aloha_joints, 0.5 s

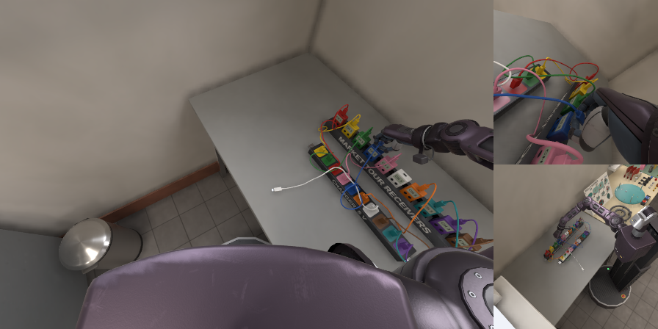R joints 71 80 -104 81 130 -28 -58, 450 -427 893, 3 1 -100, 87 49 3, 0, tips 14 35 90, 16 41 92, 6 38 53, -8 36 47, -18 36 42. Torso joints 732. Base. Head 0 63. Camera 114 -4 1433, 45 0 -89, 0 -100 0
[1.237, 1.390, -1.809, 1.411, 2.277, -0.483, -1.016, 0.00, 0.014, 0.035, 0.090, 0.016, 0.041, 0.092, 0.006, 0.038, 0.053, -0.008, 0.036, 0.047, -0.018, 0.036, 0.042, 0.732, 0.000, 0.000, 0.000, -0.001, 1.099]

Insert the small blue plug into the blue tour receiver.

[1.237, 1.390, -1.809, 1.411, 2.276, -0.484, -1.015, 0.11, 0.014, 0.024, 0.090, 0.014, 0.055, 0.092, 0.006, 0.036, 0.059, -0.008, 0.034, 0.051, -0.018, 0.034, 0.046, 0.732, 0.000, 0.000, 0.000, 0.002, 1.098]
